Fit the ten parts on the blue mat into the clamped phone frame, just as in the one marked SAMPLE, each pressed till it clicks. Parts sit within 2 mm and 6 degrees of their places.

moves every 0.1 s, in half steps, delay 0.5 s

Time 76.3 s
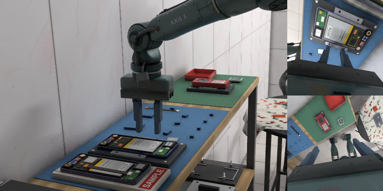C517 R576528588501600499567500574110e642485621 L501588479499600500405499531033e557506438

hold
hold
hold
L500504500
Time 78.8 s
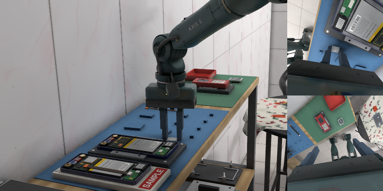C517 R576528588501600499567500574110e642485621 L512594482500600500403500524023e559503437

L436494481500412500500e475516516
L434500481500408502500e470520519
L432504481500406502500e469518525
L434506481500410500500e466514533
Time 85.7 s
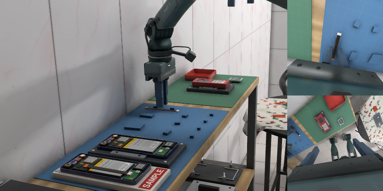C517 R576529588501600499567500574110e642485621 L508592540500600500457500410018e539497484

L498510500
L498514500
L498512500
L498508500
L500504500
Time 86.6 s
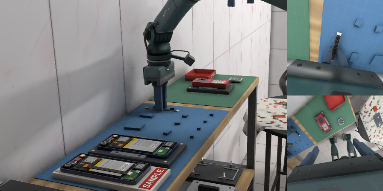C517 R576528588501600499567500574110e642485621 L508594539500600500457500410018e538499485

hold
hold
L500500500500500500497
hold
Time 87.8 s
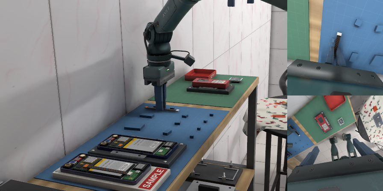C517 R576528588501600499567500574110e642485621 L508593539500600501457501410009e539499484

L477498381498500500500
L477500379e533528410
L476500376e537534413
L476500376e540538419
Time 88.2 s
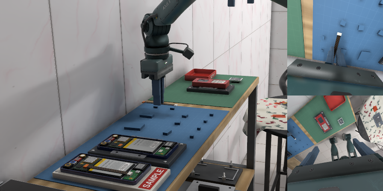C517 R576529588501600499567500574110e642485621 L505587525500600501457501410009e542498469

L476502376e539532433
L477504379e536512453
L477504381
L481506395
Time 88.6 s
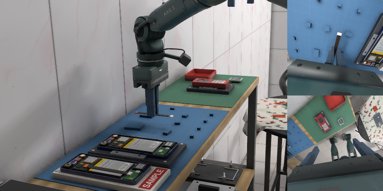C517 R576528588501600499567500574110e642485621 L500587499500600501457501410009e549504449

L485506420
L491504454
L495502481
hold
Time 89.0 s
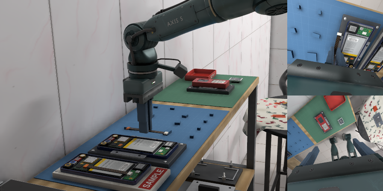C517 R576528588501600499567500574110e642485621 L496588476500600502457502410009e555509439

hold
hold
hold
hold
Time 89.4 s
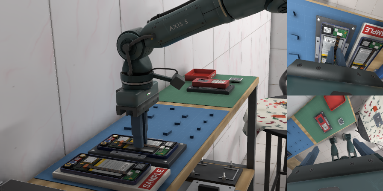C517 R576528588501600499567500574110e642485621 L493589462500600501457501410009e559508436

hold
L498500500498500500500
L496502499
L498504500
L500504500
hold
L500502500
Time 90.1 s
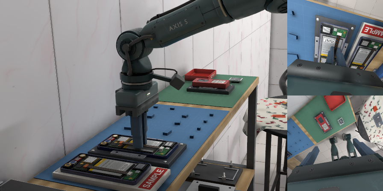C517 R576528588501600499567500574110e642485621 L493589462500600500457500410009e558508436

hold
hold
L500502500500498500507
hold
hold
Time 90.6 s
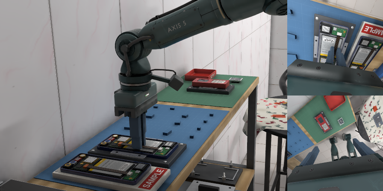C517 R576528588501600499567500574110e642485621 L493589462500600500457500410009e558509436

hold
L500496500
L500490500
L491488503
L480494509
L471500516
L467500517e478538511
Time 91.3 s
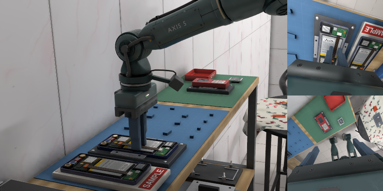C517 R576528588501600499567500574110e642485621 L493590462500600500458500409016e558508436

L465500517e475536516
L470500511e481520517
L479500507e483504517
L487500508e490498513
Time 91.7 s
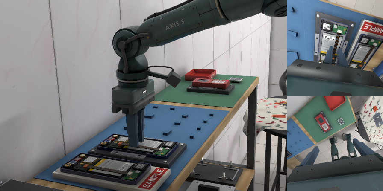C517 R576528588501600499567500574110e642485621 L490588463500600500458500409016e556513437

Le497496506
hold
hold
L500500500500500500484
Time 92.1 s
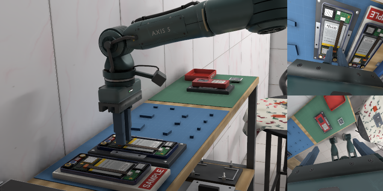C517 R576529588501600499567500574110e642485621 L483588466500600500458500409016e551517440

hold
hold
hold
hold
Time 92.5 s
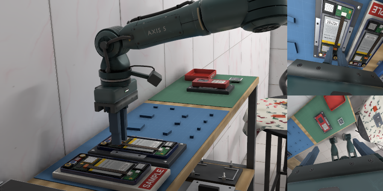C517 R576528588501600499567500574110e642485621 L482588467500600500458500409016e551517441

L500504500
L500508500
L500514500
L500516500
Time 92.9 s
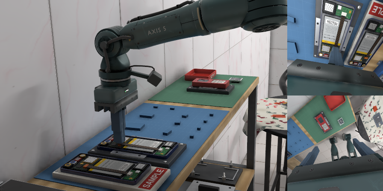C517 R576528588501600499567500574110e642485621 L482588467500600500458500409000e551517441

L500518498
L500520498
hold
hold
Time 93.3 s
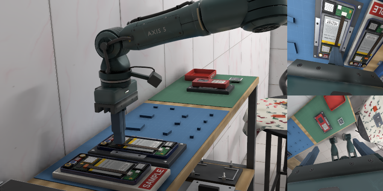C517 R576528588501600499567500574110e642485621 L482589467500600500458500409000e551517441

hold
L500510500
L500504500
L500496500
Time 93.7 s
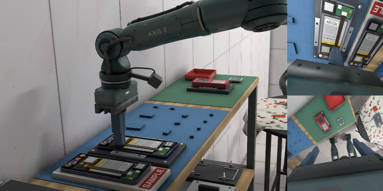C517 R576528588500600499567500574110e642485621 L482589467500600500458500409000e550517442

L502490498
L515490492e515506480
L528496488e523502473
L532500489500502500500e524482480
L537500484e527454486
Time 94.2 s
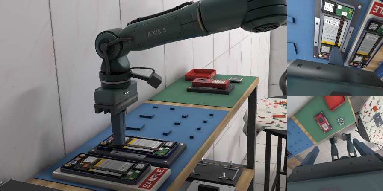C517 R576529588501600499567500574110e642486621 L482589467500600500458500409000e551517441

L553498474
L568498467
L568500467
L551502474
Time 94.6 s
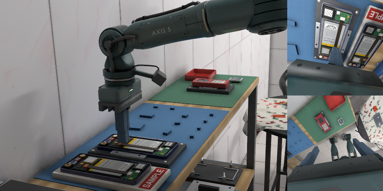C517 R576528588501600499567500574110e642486621 L486588465500600500458500409000e555516437

L529504484
L513504494
L504506499
L500514500
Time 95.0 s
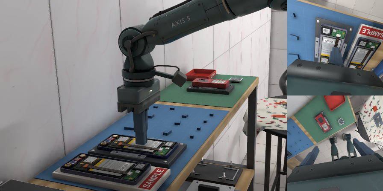C517 R576528588501600499567500574110e642485621 L496587460499600500457500410000e561505435

L498516500
L498512500
hold
L498514500
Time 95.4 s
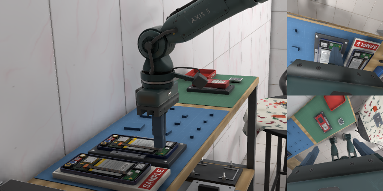C517 R576528588501600499567500574110e642485621 L504588456500600500457500409000e566499434

hold
hold
L498508500
L498498500
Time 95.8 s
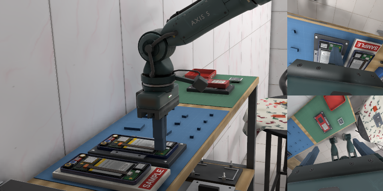C517 R576528588500600499567500574110e642485621 L504589456500600500457500409000e566499434

L498476500
L500452500
L502434502
L503432507500500500540e519468505
L503436509500498500540
L504442511500498500540
L503460509500500500540
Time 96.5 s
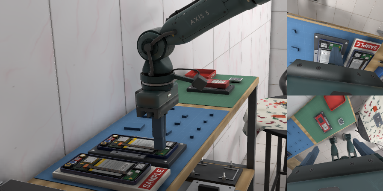C517 R575529588501600499567500574110e642486621 L504587456500600500457500409000e567499434

L501480504500500500540
L502494500500500500540
L500498500
hold
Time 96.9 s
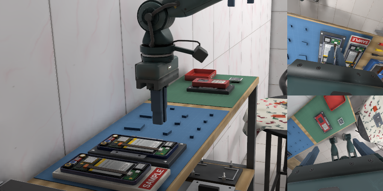C517 R576528588501600499567500574110e642485621 L504571458500600500458500409017e572491434

hold
hold
hold
hold
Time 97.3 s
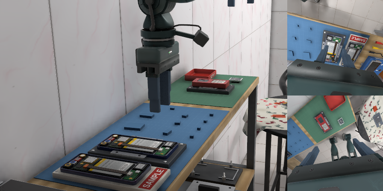C517 R576528588501600499567500574110e642485621 L505567459499600500458500409053e573490435

hold
hold
hold
hold
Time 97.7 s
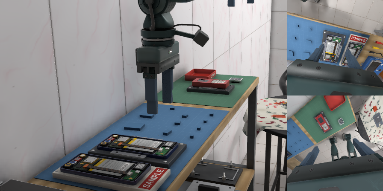C517 R576528588501600499567500574110e642485621 L505567459499600500458500409070e573490435

hold
hold
hold
hold
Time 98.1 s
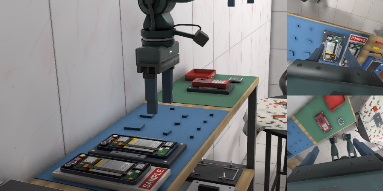C517 R576528588501600499567500574110e642485621 L505567459499600500458500409070e573490435

hold
hold
hold
hold
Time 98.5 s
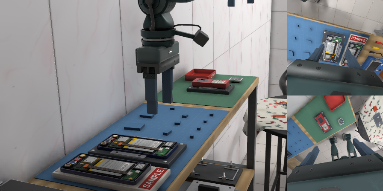C517 R576528588501600499567500574110e642485621 L505567459499600500458500409070e573490435

done
